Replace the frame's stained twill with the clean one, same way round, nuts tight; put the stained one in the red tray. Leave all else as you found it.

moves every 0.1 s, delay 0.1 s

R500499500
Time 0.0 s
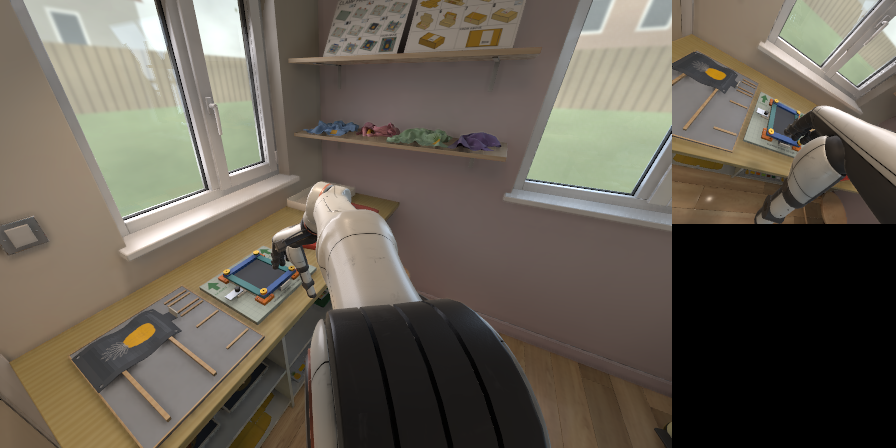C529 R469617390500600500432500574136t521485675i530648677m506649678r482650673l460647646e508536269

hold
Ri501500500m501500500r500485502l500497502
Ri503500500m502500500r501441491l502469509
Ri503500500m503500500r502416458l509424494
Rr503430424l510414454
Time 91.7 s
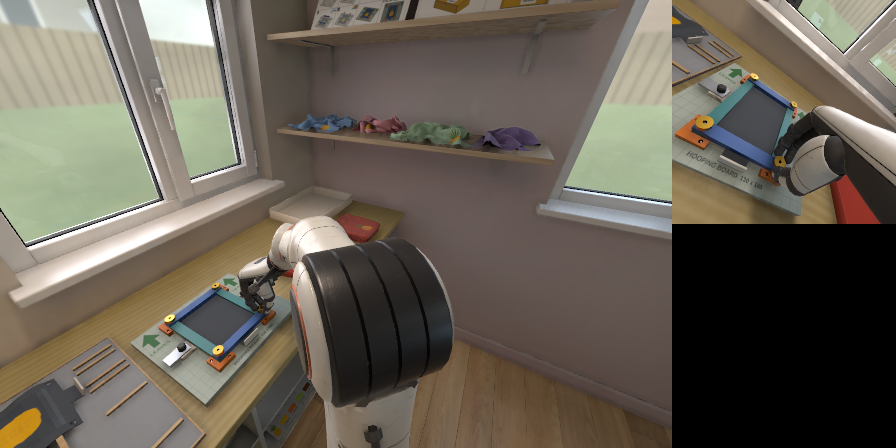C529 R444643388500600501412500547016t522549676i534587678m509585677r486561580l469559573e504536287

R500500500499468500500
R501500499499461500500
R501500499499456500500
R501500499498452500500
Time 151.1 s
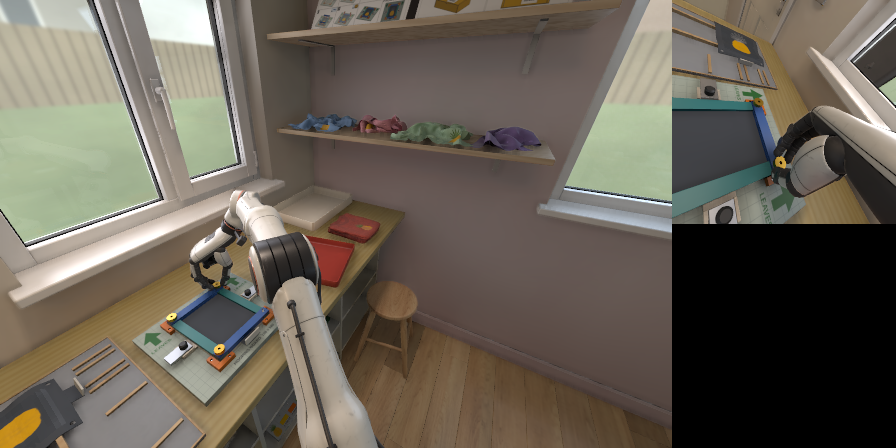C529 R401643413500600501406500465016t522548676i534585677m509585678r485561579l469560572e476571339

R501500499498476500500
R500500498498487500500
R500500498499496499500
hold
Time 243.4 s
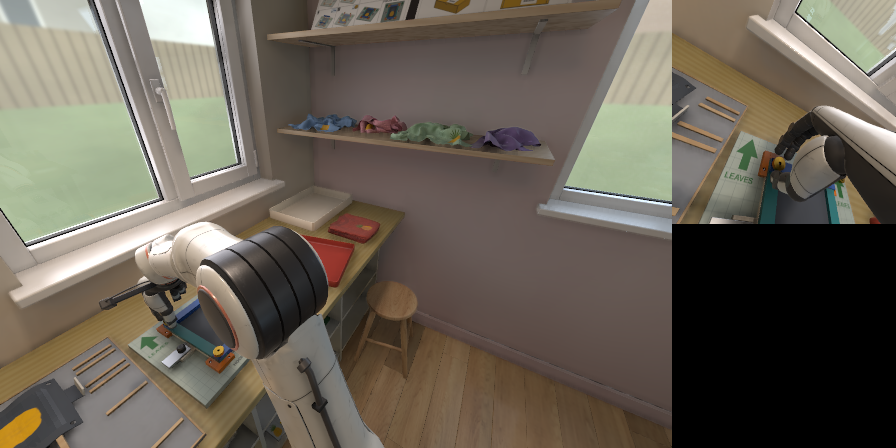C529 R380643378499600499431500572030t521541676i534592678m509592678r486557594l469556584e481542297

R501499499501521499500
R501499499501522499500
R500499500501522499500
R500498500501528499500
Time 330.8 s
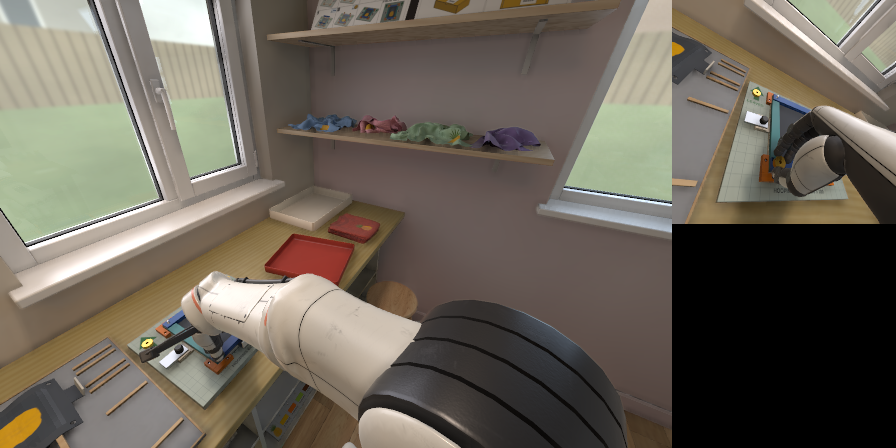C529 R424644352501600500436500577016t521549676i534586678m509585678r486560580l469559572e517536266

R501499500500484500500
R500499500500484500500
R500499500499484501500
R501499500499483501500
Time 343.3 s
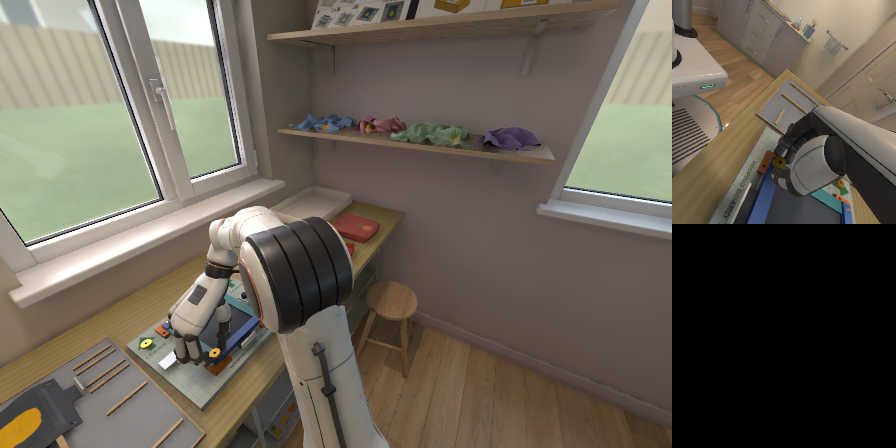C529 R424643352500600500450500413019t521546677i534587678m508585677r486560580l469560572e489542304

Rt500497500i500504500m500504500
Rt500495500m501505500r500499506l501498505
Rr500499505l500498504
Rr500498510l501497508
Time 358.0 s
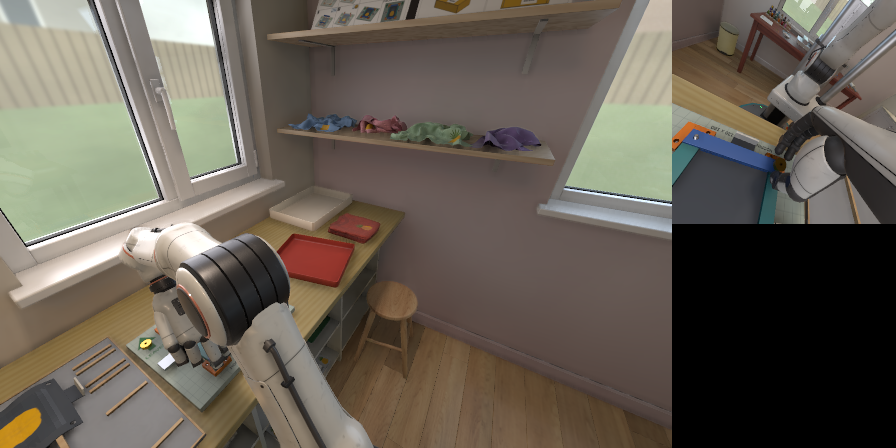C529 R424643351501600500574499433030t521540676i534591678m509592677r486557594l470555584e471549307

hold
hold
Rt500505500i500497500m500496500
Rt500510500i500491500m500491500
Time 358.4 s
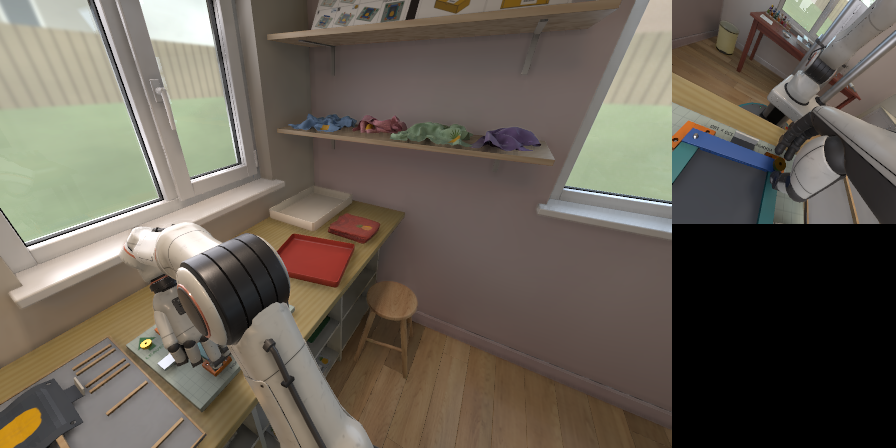C529 R423643351500600500575499433028t521541676i534591678m509591677r486557594l470555584e471550307

R500499500t500503499i500499500m500499500
R501499500500496500500t501508498i499498499m500499499r500500497l501501497
R501499500500477500500t501513496i498497498m500496497r500500496l501501496
R501499499500457501500t501514496i499495498r500500496
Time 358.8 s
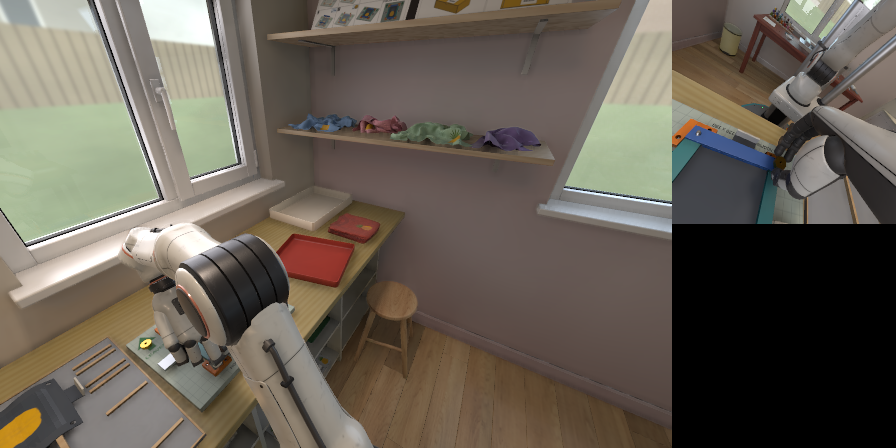C529 R423643352500600499584500445018t522547676i533587677m509587677r486557591l470556582e470549305

R501499498500448500500t501514496i499494499m500494498r500500496l501501496
R501498499501446500500r500500496
R501498499501446500500r499500496l500501497
R501498499501446500500i499493498m500494498r499501496l500500497
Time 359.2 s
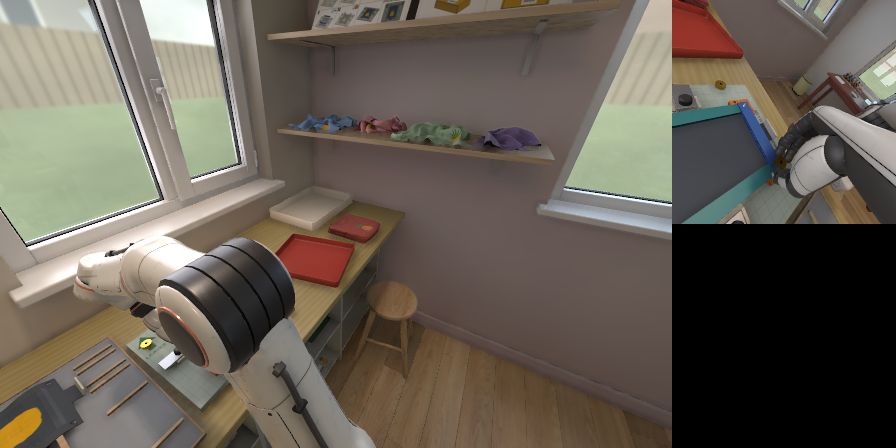C529 R423643352500600499598501522017t523548676i533586677m509586677r486557586l470557578e477543293

R501499500501446500500t500514496r500501496l500501497
R501499499501447500500
R501498499501446500500t499514496r500501497l500501497
R501499499500447501500
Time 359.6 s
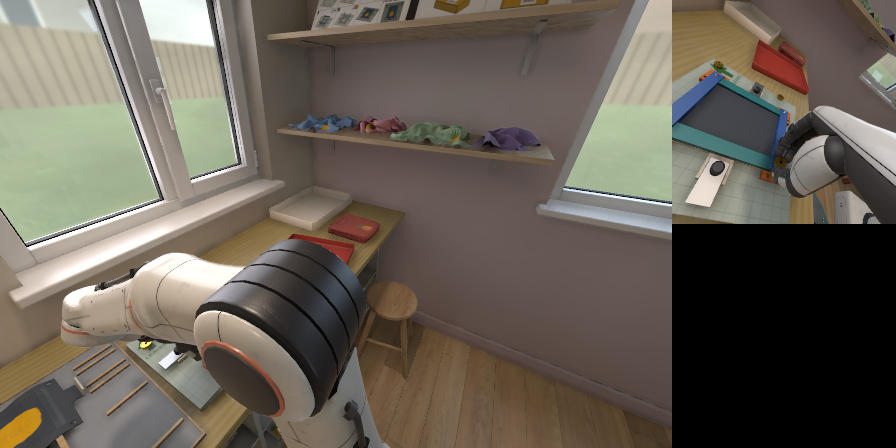C529 R423643352501600500550500587017t522549676i533586677m509586677r486558582l470558574e496536282

R501499499500449501500m499493498r499502498l500501498
R501499499501451501500
R501499499501460502500
R501499499500471502500r500502499
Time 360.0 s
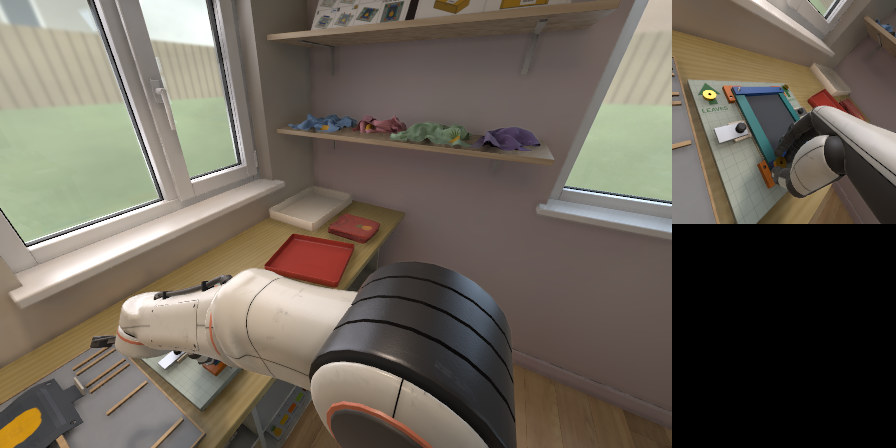C529 R423643352501600500481500598016t522549676i533586677m508586677r486560580l469559573e514536272

R501499500500476501500
R501499500500477501500
R501499500500478502500
R501499501500481502500
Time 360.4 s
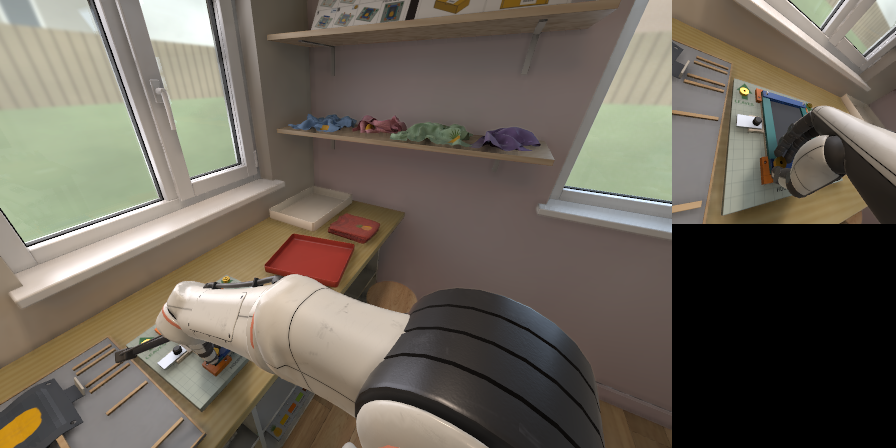C529 R423643351501600500448501585016t522549676i533586677m508586677r486561580l469559572e518536268

R501499501500484501500
R501499501500485501500
R501499501500485501500
R501499501500484501500
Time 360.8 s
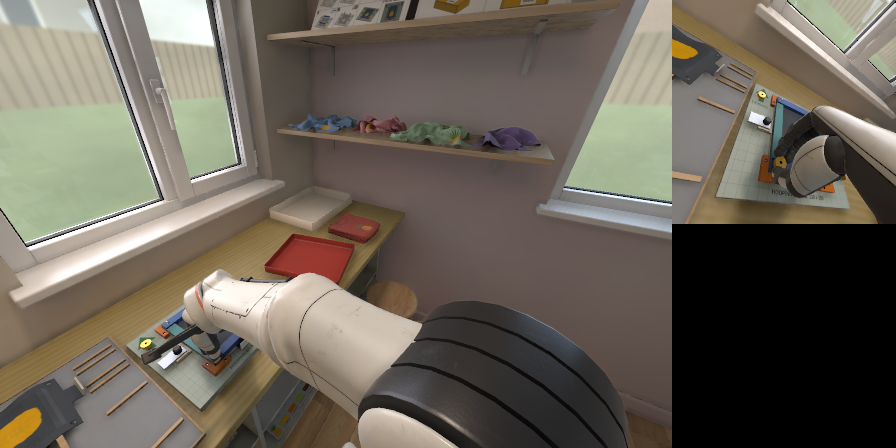C529 R423643351500600500428500570016t522549676i533586677m508586677r486561580l469559572e517536266

R500499500499484500500
R500499500499484500500
R501499501500483501500
R501499501500482501500
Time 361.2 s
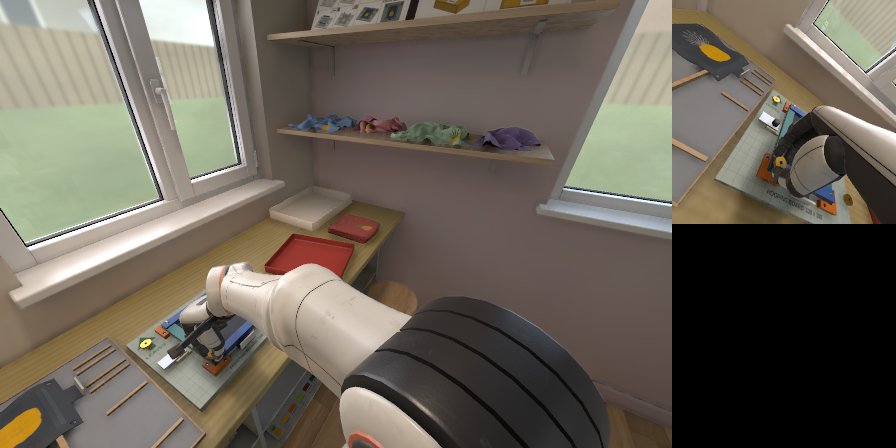C529 R423643351501600500415500553016t522549676i533586677m508586677r486561580l469559572e515536267

R500500500499481500500
R500500500499481500500t498514496
R500499501499481501500
R501499501499476501500
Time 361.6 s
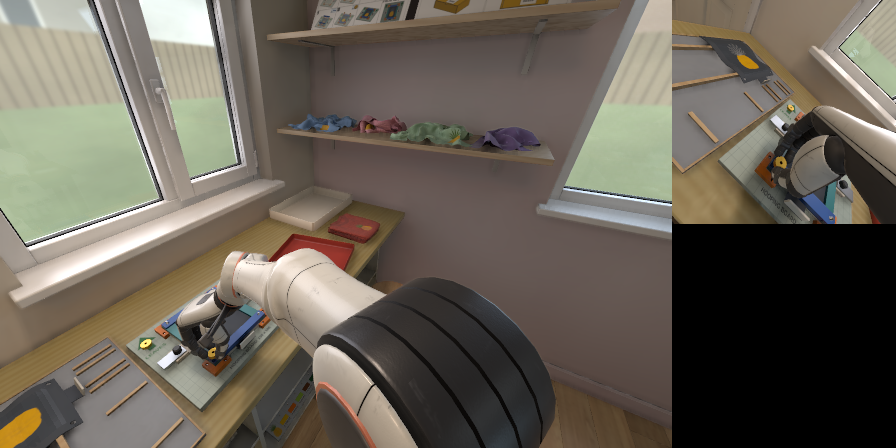C529 R423643351500600500404500526016t521548676i533586677m508586677r486561580l469559572e511535271

R501500500500469500500
R500500500500465500500
R500500500499459499500
R500500500498453499500
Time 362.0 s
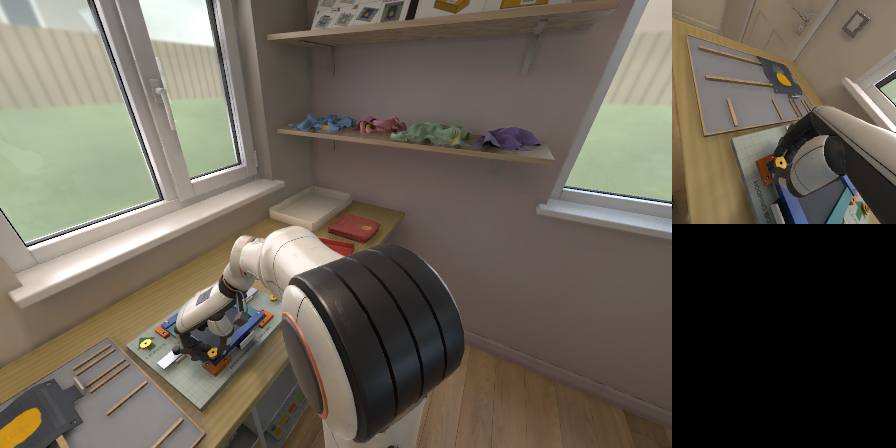C529 R423643351499600502402500479016t521548676i533585677m508586677r486561580l469559572e504535281

R500500500498449499500
R500500500498447499500
R500500500498460499500
R500500499498483498500
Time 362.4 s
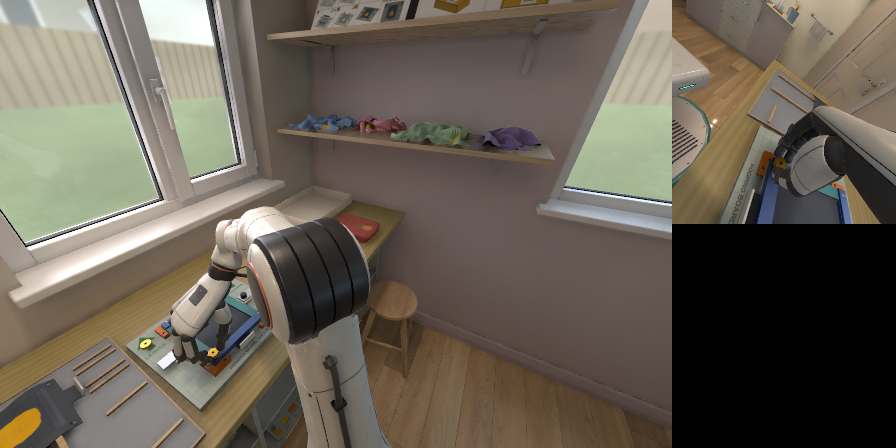C529 R423643352498600501443500417016t521548676i533585677m508586677r486561580l469559572e492540300

hold
R501500499499500499500
hold
Rt500514496i500495499m500495498
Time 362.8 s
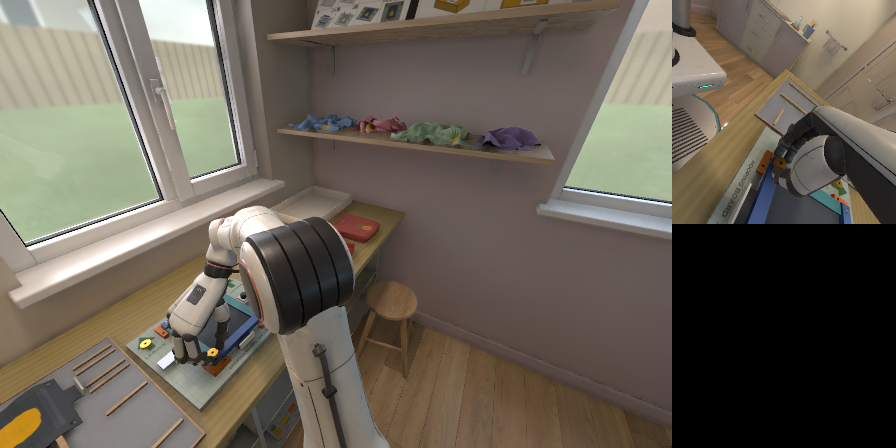C529 R423643352499600500450499413016t521548676i533585677m508586677r486561580l469559572e489542304

Rt500507498i500498499m500497499
Rt500499500i499500500m499500500
Ri499501500m500501500
Rt500499500i500502500m500502500
R501499499t500499500i500503500m501503500
Rt500497500i500504500m500504500
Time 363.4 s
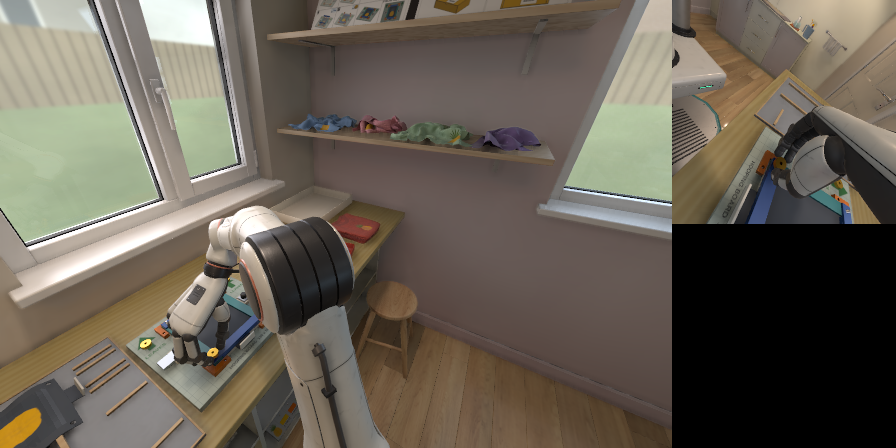C529 R423643352500600500450499413021t521545676i533587677m508587677r486561580l469559572e489542304

Ri500502500
Rt500498500
Rt500498500r500497504l501497503
Ri501501500m501501500r500496505l501497505
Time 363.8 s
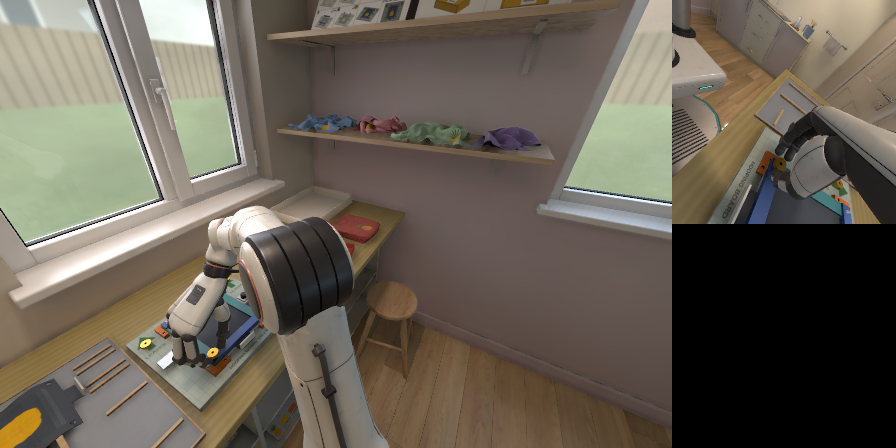C529 R423643351500600500450500413026t521543676i533590677m508591677r486561580l469559572e489542304

Ri501502500r500497510l501497508
hold
R501500499500514500500r500500506l501499504
R501499499500536500500r500500503l500500502
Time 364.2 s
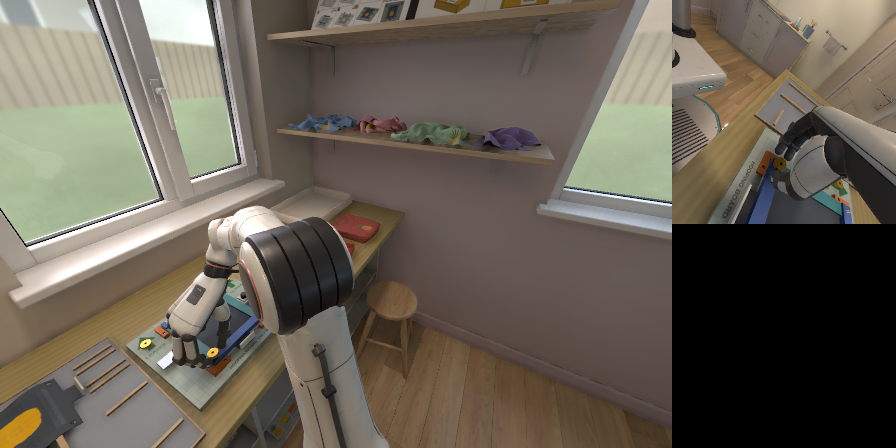C529 R423643351500600500450500413029t521542676i534591677m509592677r486557589l470556580e489542304

R502498500501548500500r500500503l500500503
R502498500501551501500
R501498499501547501500r500500502l501500502
R501498499502542501500
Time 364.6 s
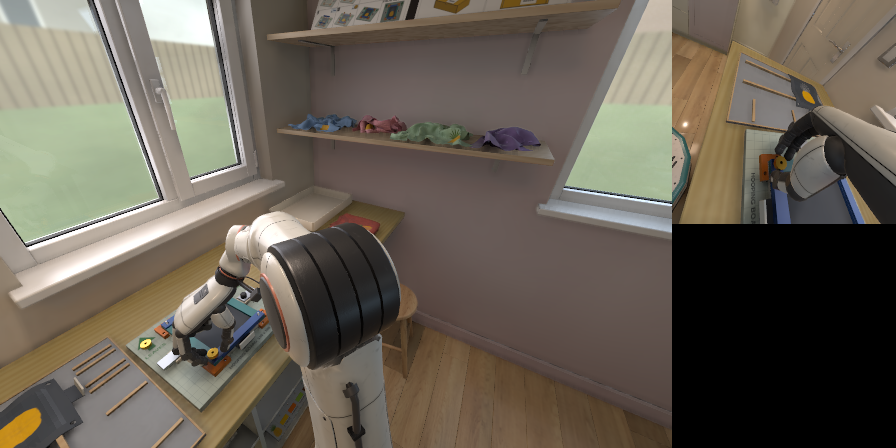C529 R423643352501600499405500468029t521541676i534592677m509592677r486557593l469555584e502536286

R501498499502538501500
R501498499502533501500
R501498500502526501500
R500499500502520500500
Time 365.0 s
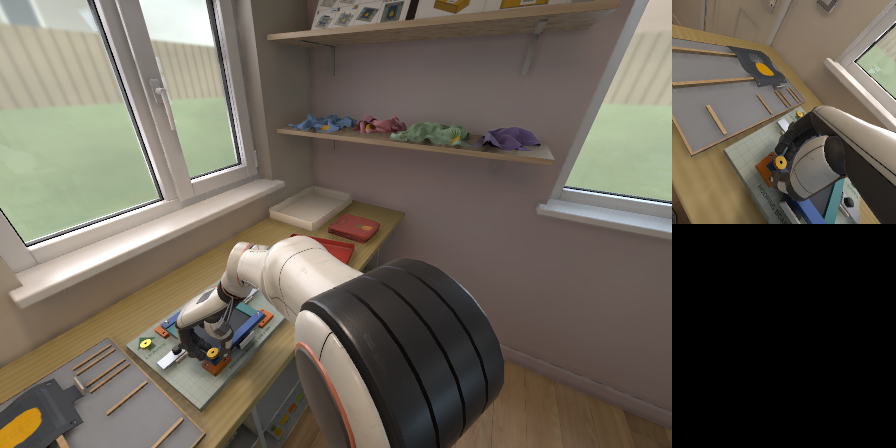C529 R423643351500600499402501522029t521541676i534592677m509592677r486557594l470555584e510535272

R500499500501519500500
R500499499501519500500
R500499499501519500500
R500499500501517500500
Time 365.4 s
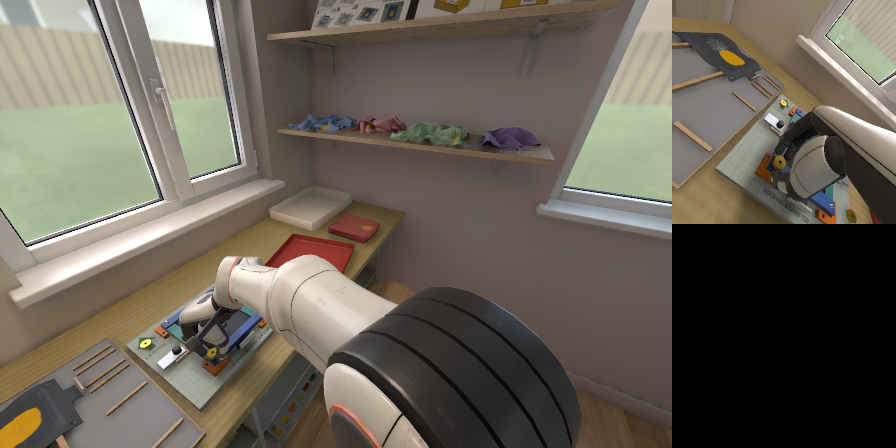C529 R423643351500600499413501550029t521541676i534592677m509592677r486557594l470555584e514536267

R500499500501516500500
R500499499501515500500
R500499499501515500500
R500500500500515500500
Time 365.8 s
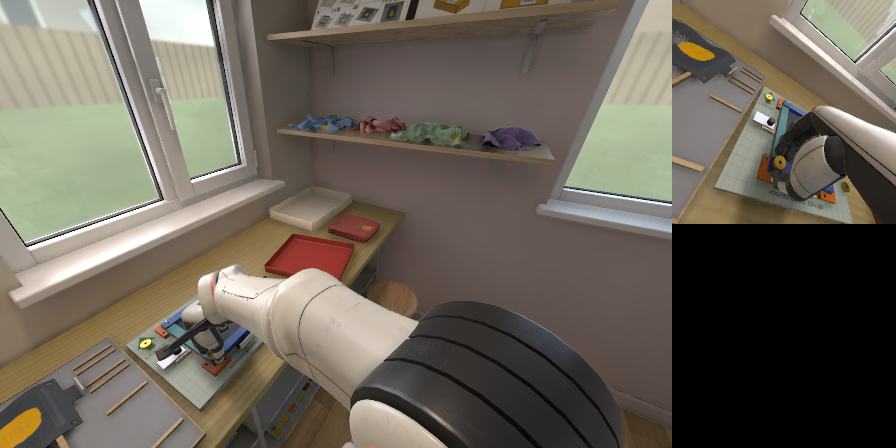C529 R423643351500600500426500567029t521541676i534592677m509592677r486557594l470555584e517536266

R500500500500516500500
R500500500500517499500
R500500499500518499500
R500500500500521500500
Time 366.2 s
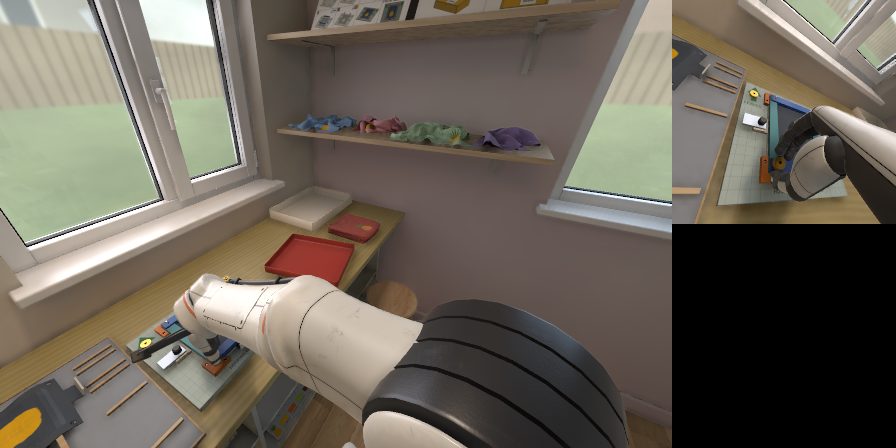C529 R423643351500600500445500583029t521541676i534592677m509592677r486557594l470555584e518536267

R500500500500523500500
R500499500501523499500
R500499500501527499500
R500501500500537499500
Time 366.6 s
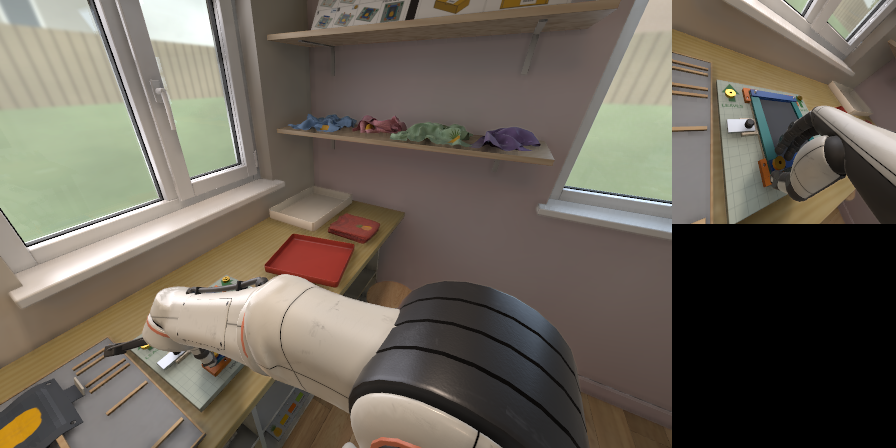C529 R423643352499600500475500597029t521541676i534592677m509592677r486557594l470555584e516536270

R500501500499546499500
R500501500499551499500
R500501500499553499500
R501502500499553498500
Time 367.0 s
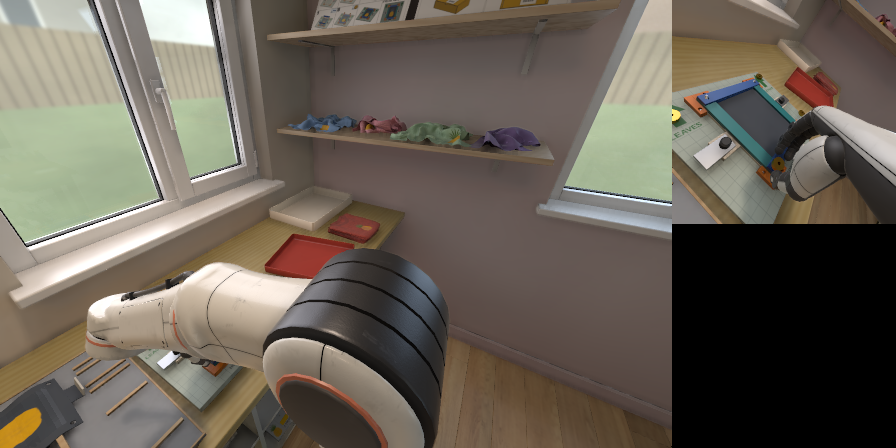C529 R423642352499600501548500588029t521541676i534592677m509592677r486557594l470555584e495536282

R501502499499554498500
R501502499498554499500
R501501499498554500500
R501501500498555500500
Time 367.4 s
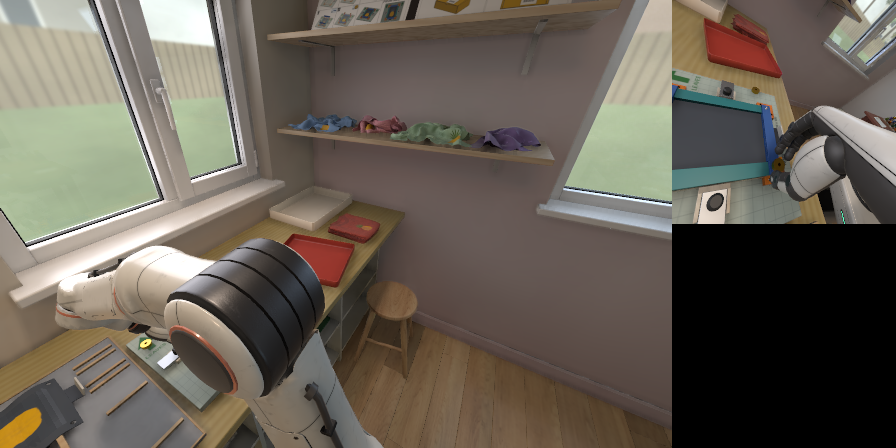C529 R423642352500600502594500535029t521541676i534592677m509592677r486557594l470555584e479541291

R500501499498555500500
R500501499498553501500
R501501499498549501500
R501500500498529501500
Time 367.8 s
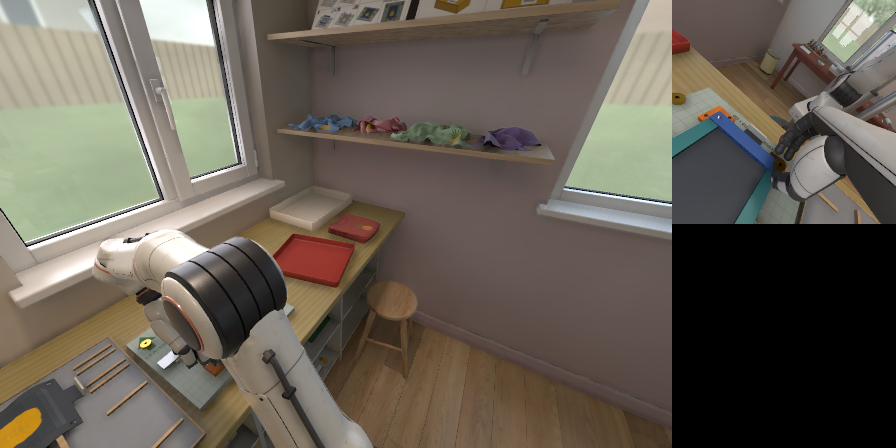C529 R423643352501600502589500455029t521541676i534592677m509592677r486557594l470555584e470548303

R501499499498509501500
hold
hold
R500500499i500499500m500497500
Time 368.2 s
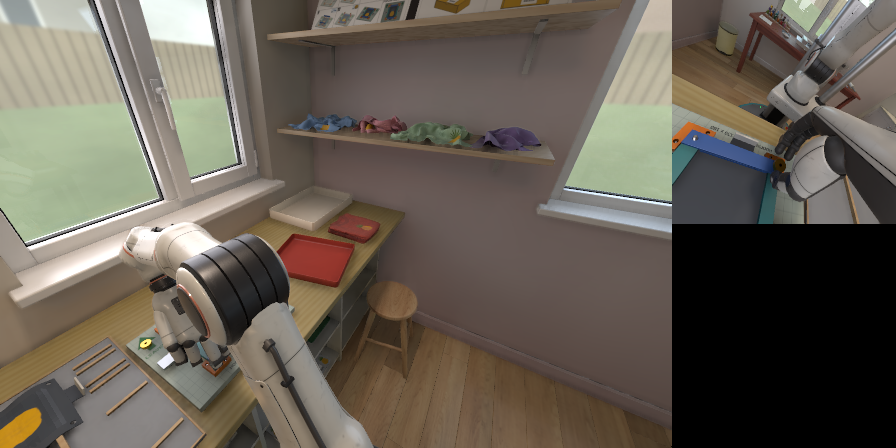C529 R423643351501600500574499433030t521541676i534592677m509592677r486557594l470555584e470550307

Ri500493500m500496500
R500499498i500491500m500496500
R501499499500496500500i500497500m500496500
R501499499500477501500i500497500m500496500
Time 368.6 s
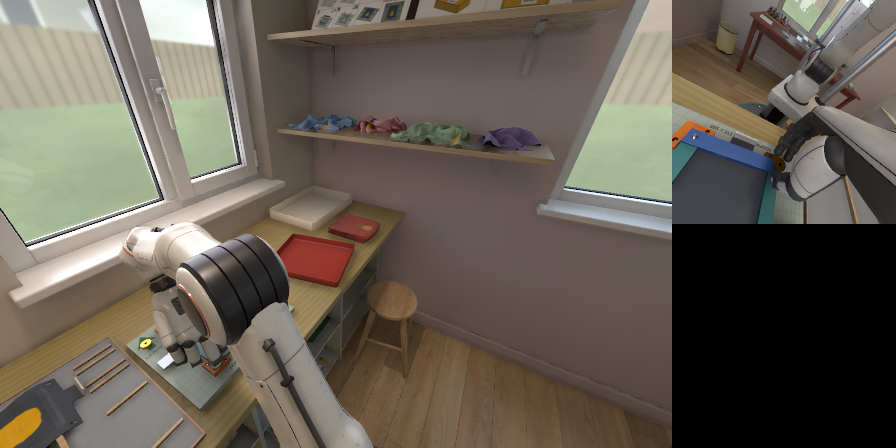C529 R423643351500600499575499434024t521541676i534585677m509588678r486557594l470555584e470550307

R501499499500457501500m500496500
R500499499501448500500t501504499i499499500m500500499r500500499
R500499500501446500500t501512498i499496499m500497499r500500496l500501497
R500498499500446500500t502517496i498493498m500495498l501500496
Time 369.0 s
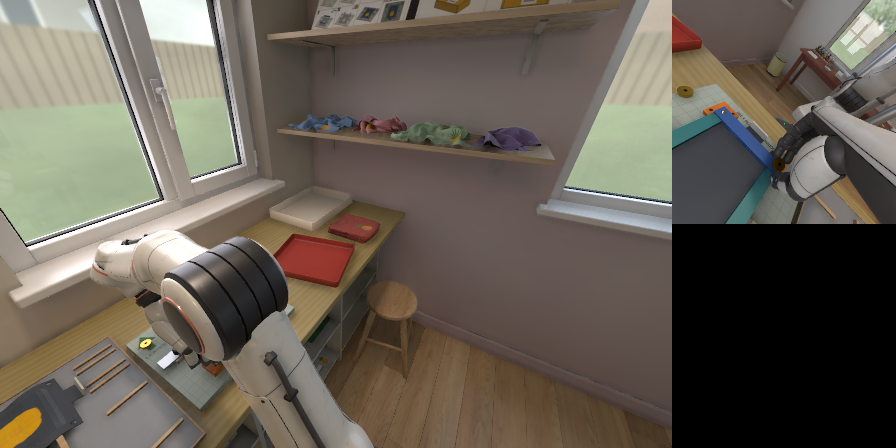C529 R423643351500600500598500481021t521542676i534584678m509584677r486557594l470555584e472546299

R501498499501446499500t501516496i499492498m499494498r500500496l501501496
R501498499501446500500i498490497m499493497r500500496l501501496
R501498499501446500500r500500496
R501498499501445501500t500514496i498489497r500501496l500501497
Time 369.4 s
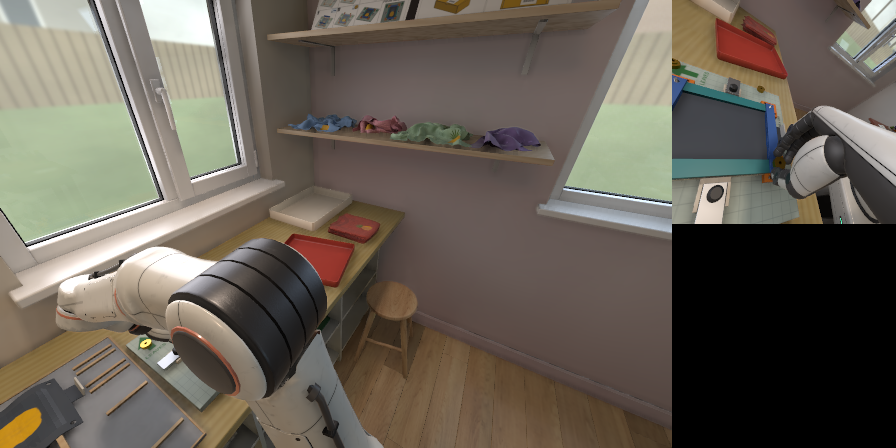C529 R423643351500600499581500558016t522547676i534585678m508583677r486557589l470557580e485539287

R501498498500447501500t500515496r499501496l500501497
R501498498500449501500
R500499498500451501500r499501496l500501497
R501498498501459502500
